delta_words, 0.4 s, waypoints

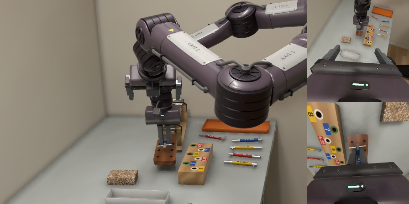R -3 612 1576, 1 99 12, -99 0 11, 10. L -22 367 1284, -1 68 73, 100 5 -3, 110. Camera 711, -2 29 96, 100 7 0

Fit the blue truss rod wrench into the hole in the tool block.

R left 5 up 42 near 20 tipnear 16 cw 13 tipleft 16 close 3 L right 0 tipaway 0
